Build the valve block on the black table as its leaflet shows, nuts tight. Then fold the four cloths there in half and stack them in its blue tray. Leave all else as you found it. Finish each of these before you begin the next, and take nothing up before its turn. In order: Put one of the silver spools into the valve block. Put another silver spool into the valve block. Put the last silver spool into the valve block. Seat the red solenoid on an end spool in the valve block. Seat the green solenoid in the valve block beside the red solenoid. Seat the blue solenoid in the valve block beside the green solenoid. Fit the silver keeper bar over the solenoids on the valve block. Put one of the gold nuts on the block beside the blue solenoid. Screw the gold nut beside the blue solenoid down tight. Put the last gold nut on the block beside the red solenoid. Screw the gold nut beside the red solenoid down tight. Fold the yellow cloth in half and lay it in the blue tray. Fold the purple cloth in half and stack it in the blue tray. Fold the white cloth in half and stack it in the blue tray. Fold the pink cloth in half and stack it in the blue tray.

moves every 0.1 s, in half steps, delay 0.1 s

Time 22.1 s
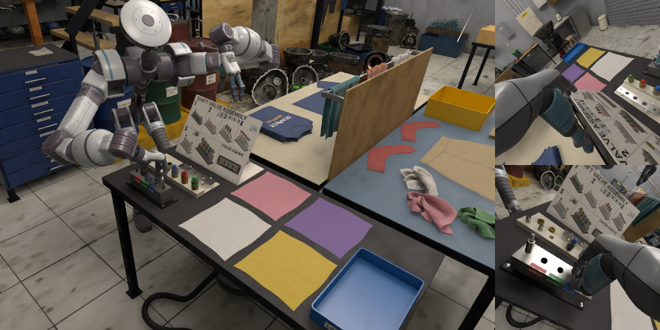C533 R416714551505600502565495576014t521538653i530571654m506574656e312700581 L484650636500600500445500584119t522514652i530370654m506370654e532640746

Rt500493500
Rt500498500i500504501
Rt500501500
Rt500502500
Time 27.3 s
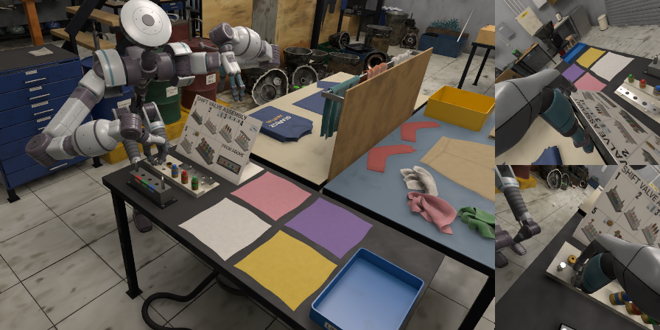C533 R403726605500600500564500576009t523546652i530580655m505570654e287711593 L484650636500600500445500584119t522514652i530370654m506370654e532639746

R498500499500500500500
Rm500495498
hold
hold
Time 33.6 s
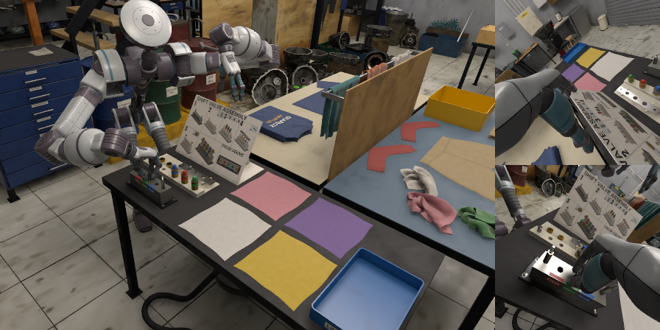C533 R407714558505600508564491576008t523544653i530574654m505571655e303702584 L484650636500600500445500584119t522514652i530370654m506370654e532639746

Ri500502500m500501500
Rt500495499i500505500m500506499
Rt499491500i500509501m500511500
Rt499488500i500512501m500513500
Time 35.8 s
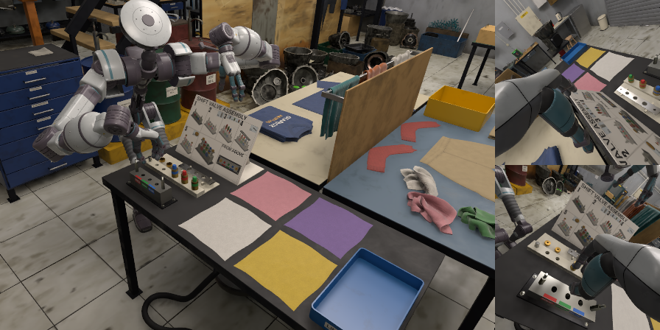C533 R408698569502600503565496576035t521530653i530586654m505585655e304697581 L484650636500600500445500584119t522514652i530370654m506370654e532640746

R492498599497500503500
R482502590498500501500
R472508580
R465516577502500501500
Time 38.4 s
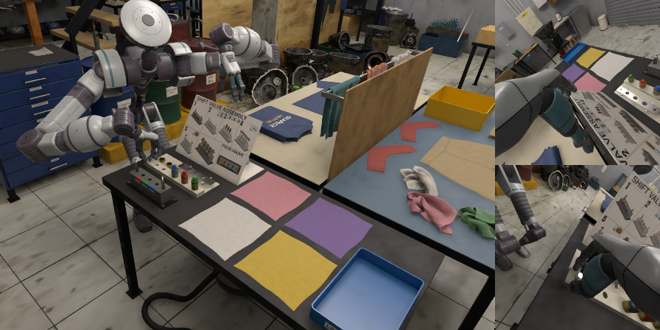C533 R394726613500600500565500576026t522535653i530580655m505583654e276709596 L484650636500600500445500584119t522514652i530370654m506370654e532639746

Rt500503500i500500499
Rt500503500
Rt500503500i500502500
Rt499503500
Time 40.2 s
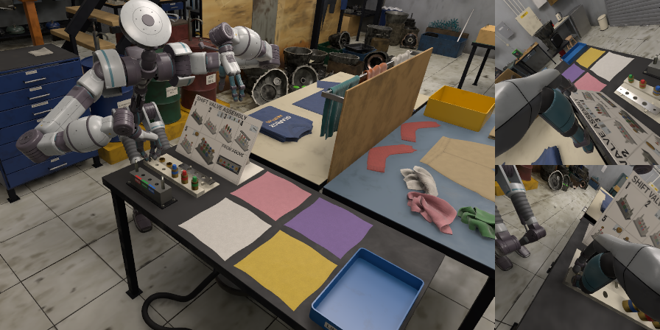C533 R394726613500600500565500576009t522547652i530574653m506579653e276709596 L483650636500600500445500584119t522514652i530370654m506370654e532639746

hold
Rm500499500
hold
Rt501507498
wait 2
R500500500t501509498i499497500m500499500
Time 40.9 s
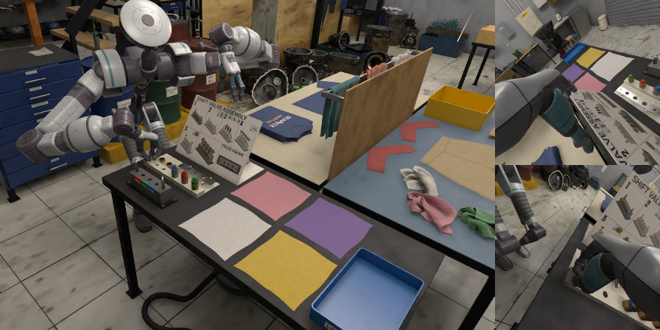C533 R394726613500600500565500576007t522548652i530573653m506577653e276709596 L483650636500600500445500584119t522514652i530370654m506370654e532639746

Rt501509497
R500500500t501509497i500496499m500498500
R500500500t501509497i500495498m500497499
hold
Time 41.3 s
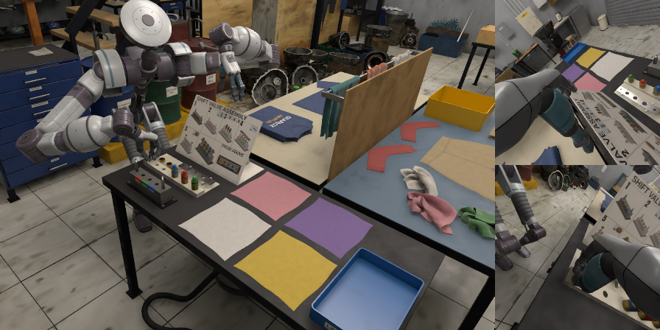C533 R393726612500600500565500576005t522549652i530572653m506577654e275709597 L483650636500600500445500584119t522514652i530370654m506370654e532639746

Rm500497499
Ri500497499
hold
hold
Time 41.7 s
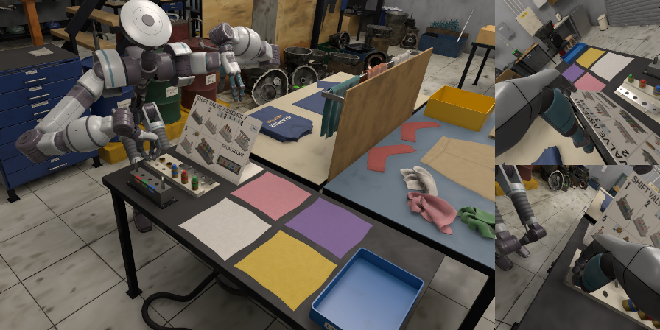C533 R393726612500600500565500576004t522550651i530571653m506577654e275709597 L483650636500600500445500584119t522514652i530370654m506370654e532640746

R502498501
R502494501
R502490501
R502484501
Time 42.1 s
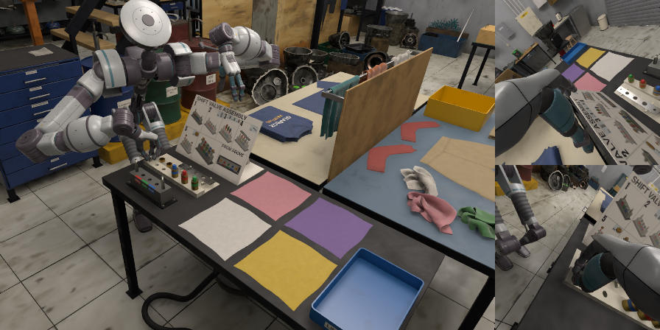C533 R393725612500600500565500576004t522550651i530571653m506577654e276709596 L483650636500600500445500584119t522514652i530370654m506370654e532640746

R499482502t500504499i499500500
R499478502
R500476500
R502472501i500499500
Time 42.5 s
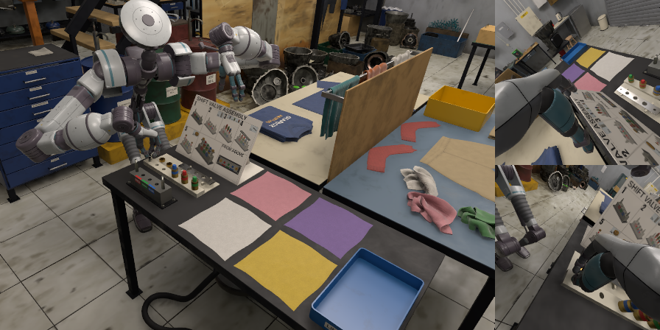C533 R393721613500600500565500576004t522550652i530572653m505577654e276708595 L484650636500600500445500584119t522514652i530370654m506370654e532639746

R502474501t500506498i500497500
R502476499t500504499i500499500
R502468492i500499500
R505456489t499505499e515480483
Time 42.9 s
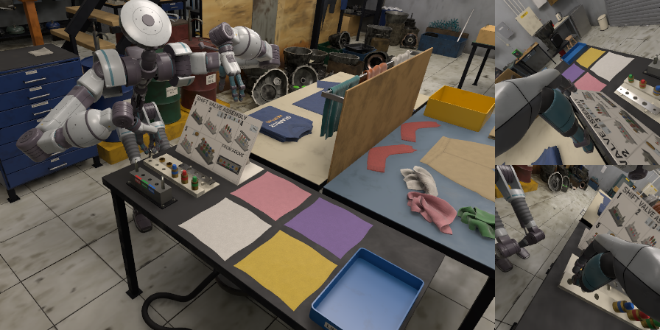C533 R394716612500600500565500576004t522550652i530572653m505577654e278706594 L484650636500600500445500584119t522514652i530370654m506370654e532639746

R510452480m501496499
R514458471i500498499
R522464458
R527466447m500495498
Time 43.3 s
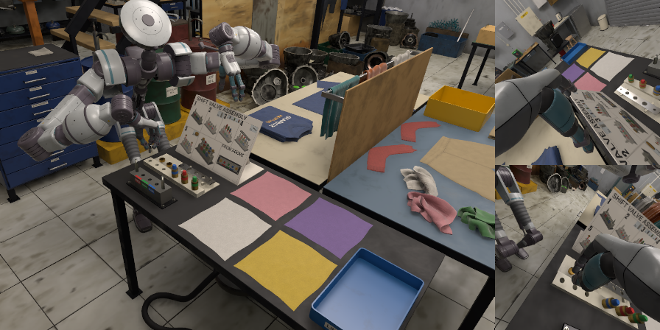C533 R395708609500600500565500576004t522550652i530572653m506578654e282703590 L484650636500600500445500584119t522514652i530370654m506370654e532639746

R532468436t500506498
R533472430
R532476428
R527482431t500508497i500497499m501495498
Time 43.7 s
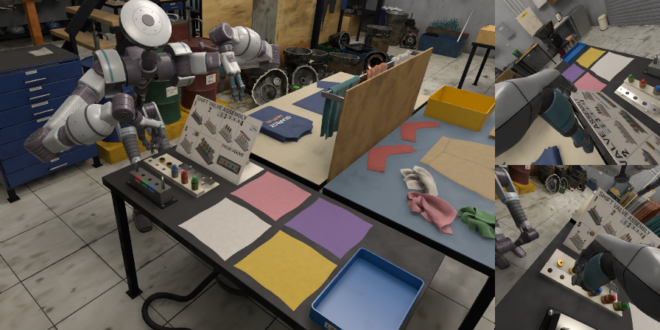C533 R402701595500600501565499576004t522550652i530571653m505577654e292701586 L484650636500600500445500584119t522514652i530370654m506370654e532639746

R522488435t500509497i500496499m501494498
R514494440
R498500439t500509497
R482506435
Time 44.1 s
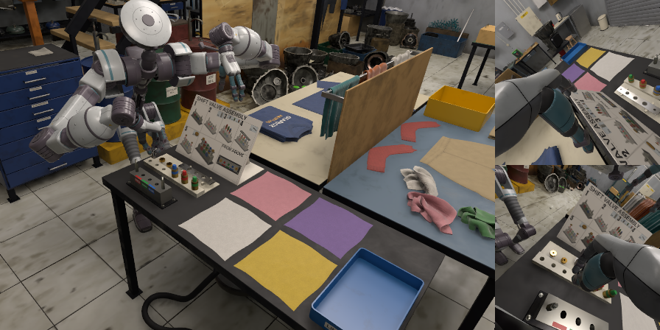C533 R406699582500600501565499576003t522551652i530571653m506577654e299699583 L484650636500600500445500584119t522514652i530370654m506370654e532639746

R468512433t500508497i499497499e477488500
R465518439t500506498i499498500
R471526455t499505498i499499500m500495498
R481532472t499506498
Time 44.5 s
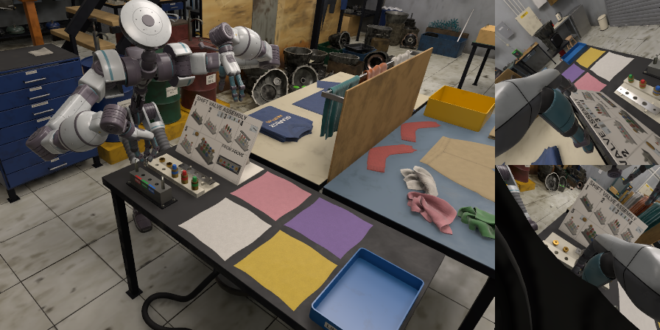C533 R400702569500600501565499576003t522550652i530571654m506577654e296698583 L483650636500600500445500584119t522514652i530370654m506370654e532640746

R489530487t500508497i500498499m500494498
R495522495t500506498i500499499m501495498
hold
hold
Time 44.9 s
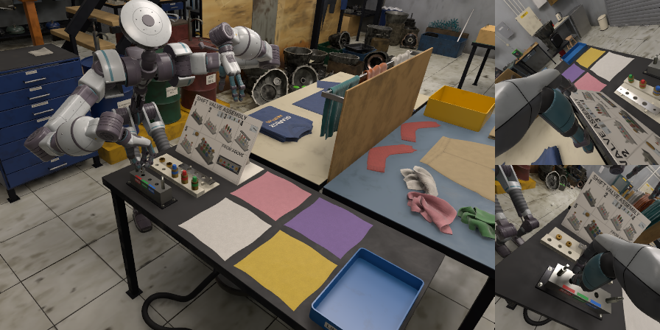C533 R398708566500600500565500576003t522550652i530571653m506577654e293699585 L484650636500600500445500584119t522514652i530370654m506370654e532640746

R498500499
R498500499
hold
hold
R500502500501500496500
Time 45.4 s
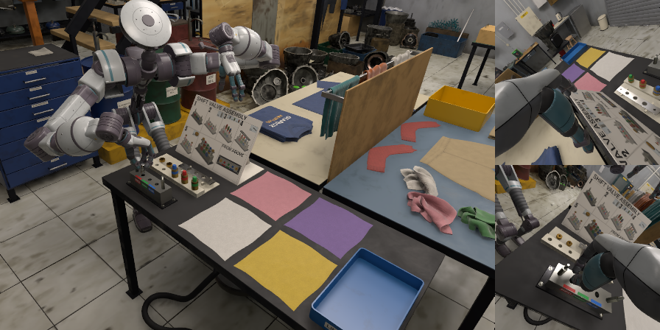C533 R397708566500600500565500576003t522550652i530571653m506577654e293699585 L484650636500600500445500584119t522514652i530370654m506370654e532640746

R497504497504500493500
R493508494509500490500
R493508494509500490500
R497508495506500491500
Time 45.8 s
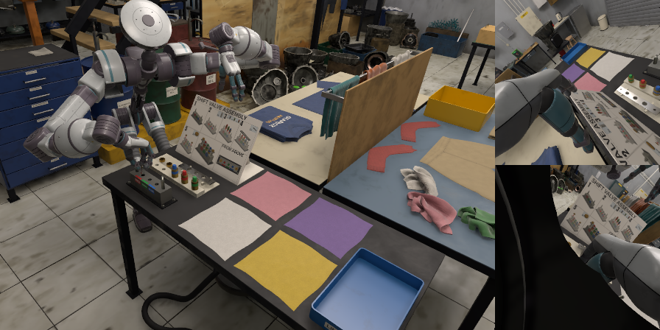C533 R397709566505600504565494576003t522550652i530571653m506577654e291701586 L484650636500600500445500584119t522514652i530370654m506370654e532640746

R499504498503500495500
R500506500
R500506500
R500508500
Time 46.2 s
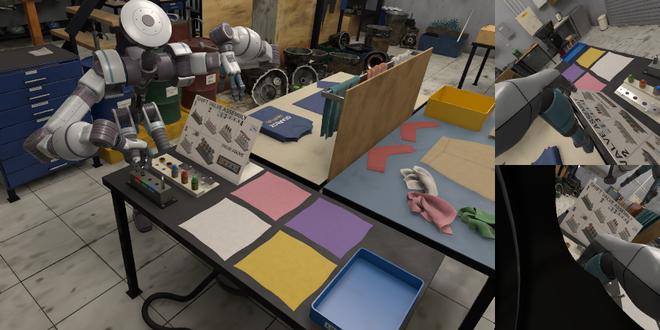C533 R397710565508599506564490576003t522550652i530571653m506577654e290702587 L484650636500600500445500584119t522514652i530370654m506370654e532640746

R500508500
R500508500
R500508500
R500508500
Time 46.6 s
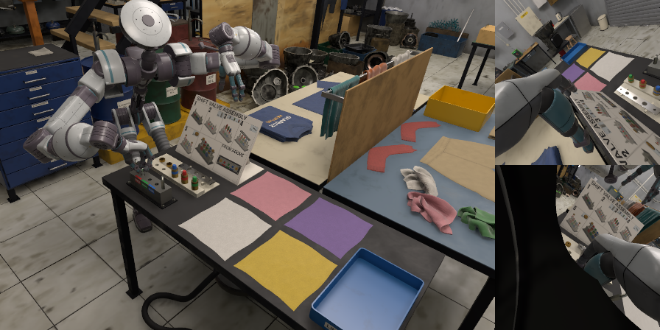C533 R397711565508599506564490576003t522550652i530571653m506577654e290703587 L484650636500600500445500584119t522514652i530370654m506370654e532640746

R500508500
R500510500
R500510500
hold
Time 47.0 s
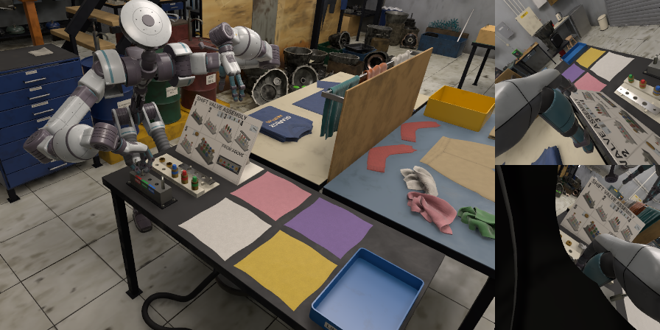C533 R397713565508599506564490576003t522550652i530571653m506577654e290704588 L484650636500600500445500584119t522514652i530370654m506370654e532640746

R500504500
hold
hold
hold
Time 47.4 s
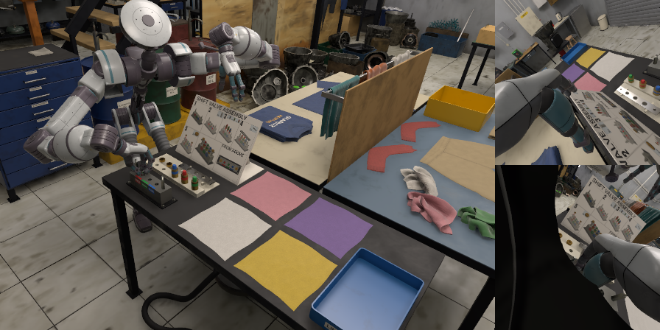C533 R397714565508599506564490576003t522550652i530571653m506577654e289704588 L484650636500600500445500584119t522514652i530370654m506370654e532640746

Rt499504498i500499500
Rt500501499i500499500m500498499
Rt500499500i500501500m500501500
hold
Ri500502500m500501500
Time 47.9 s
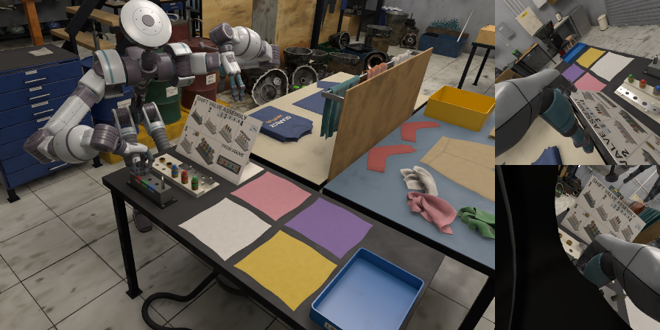C533 R397714565508599506564490576005t522549652i530571653m506578654e289704588 L484650636500600500445500584119t522514652i530370654m506370654e532640746

Rt500499500i500502500m500501500
Rt500497500i500504500m500503500
Rt500489501i500508501m500507500
Rt500485501i500512501m500510500
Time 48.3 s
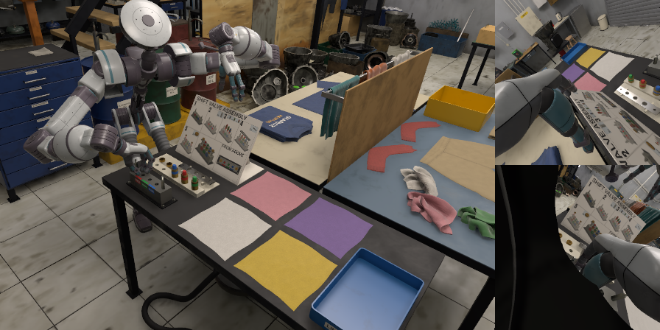C533 R397714565508599506564490576009t522548652i530574653m506580654e289704588 L484650636500600500445500584119t522514652i530370654m506370654e532640746

Rt499484501i500514501m500511500
Rt499485500i500514501m500511500
Rt500489500
Rt500493500i500504500m500503500
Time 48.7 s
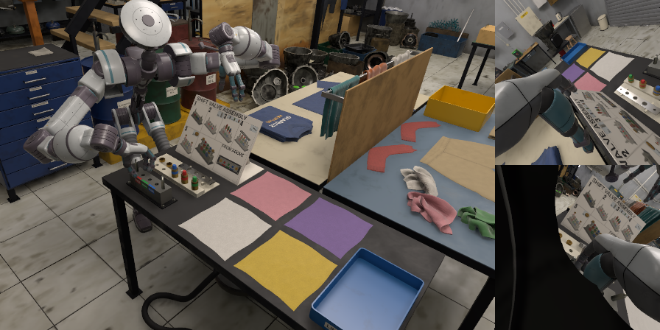C533 R397714565508599506564490576041t521530653i530590654m506593654e289704588 L484650636500600500445500584119t522514652i530370654m506370654e532640746

hold
Ri500499500m500498500
Rm500497500
hold
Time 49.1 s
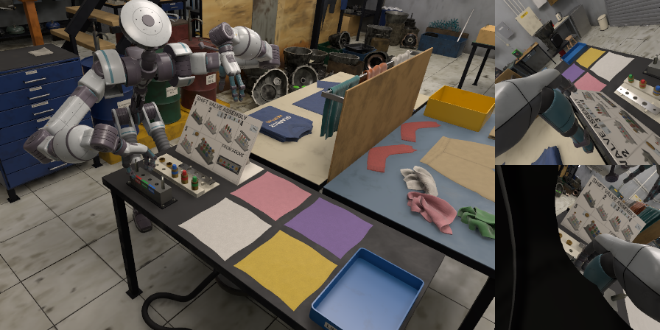C533 R397714565508599506564490576051t521523653i530593655m506595654e289704588 L484650636500600500445500584119t522514652i530370654m506370654e532640746

hold
R500488500
R500474500
R500452500
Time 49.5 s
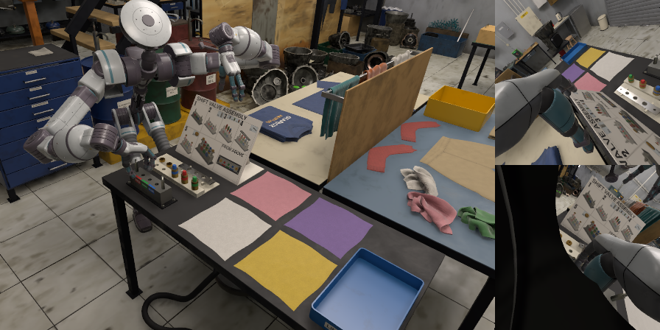C533 R397713565508599506564490576050t521523653i530593655m506593654e289704588 L484650636500600500445500584119t522514652i530370654m506370654e532640746

R499438502e510472486
R502440501e510470486
R510456503499500502500
R535476507497500505500
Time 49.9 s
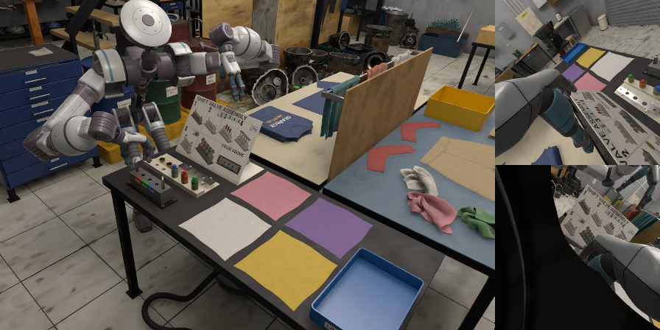C533 R397702565508599506564490576050t521523653i530593655m506593654e291699585 L484650636500600500445500584119t522514652i530370654m506370654e532639746

R563488511494500509500
R589494516494500509500
R601496519494500509500
R602498519494500507500
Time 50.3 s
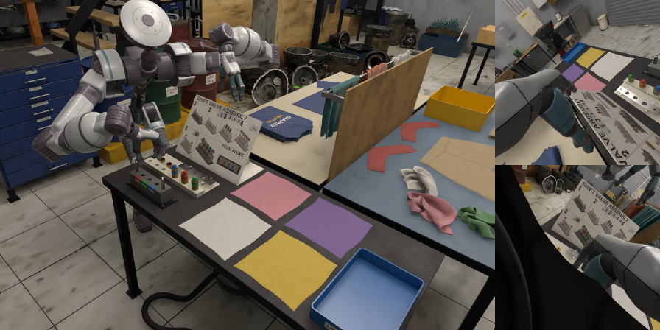C533 R410699568503600502565496576050t521523653i530593655m506593654e303697582 L484650636500600500445500584119t522514652i530370654m506370654e532639746

R596502520
R592510519498500501500
R588518518e571500498
R575528514
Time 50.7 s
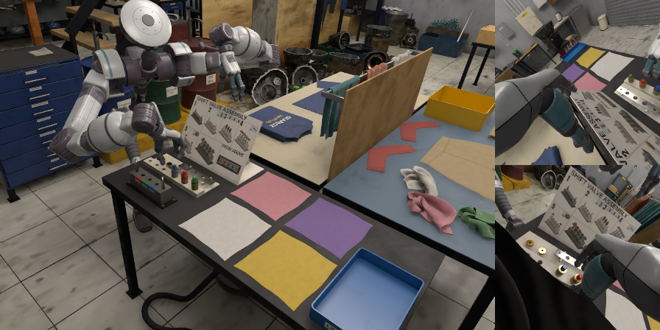C533 R430700571499600500564500576050t521523653i530593655m506593654e322697579 L483650636500600500445500584119t522514652i530370654m506370654e532639746

R556538509
R532560504
R516576502
R504578501
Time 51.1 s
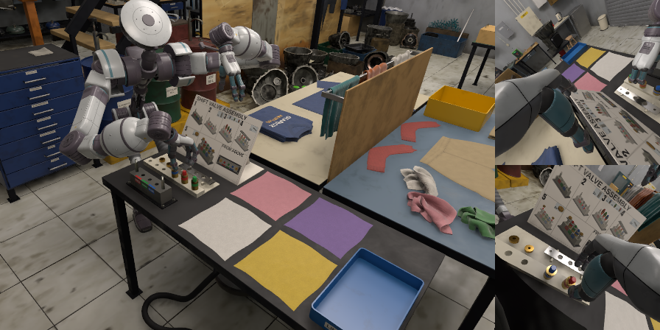C533 R440710573499600500564500576050t521523653i530593655m506593654e331699580 L484650636500600500445500584119t522514652i530370654m506370654e532639746

R502566501
R500548500
R500530500
hold
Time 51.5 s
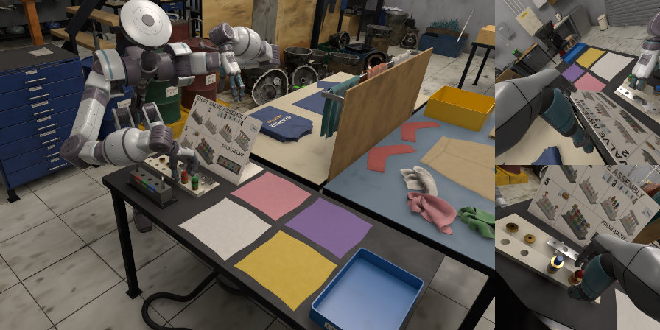C533 R440722573500600500565500576050t521523653i530593655m506593654e329706583 L484650636500600500445500584119t522514652i530370654m506370654e532640746

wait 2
R500500500
hold
Rt500503500i500496500m500497500
Rt500505500i500495500m500495500
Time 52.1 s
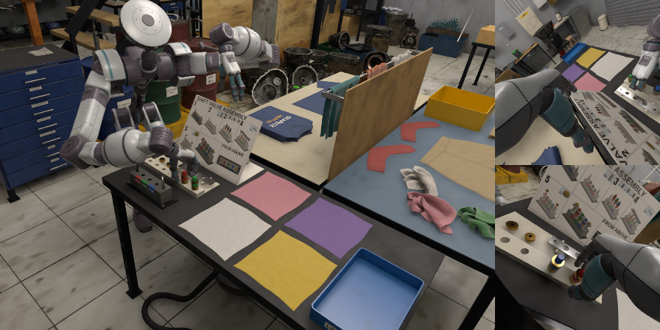C533 R440723573500600500565500576050t521523653i530593655m506593654e329707583 L484650636500600500445500584119t522514652i530370654m506370654e532639746

Rt500505500i500494500
Rt500504500i500494500m500495500
Rt500504500i500494500m500495500
Rt500504500i500494500m500495500
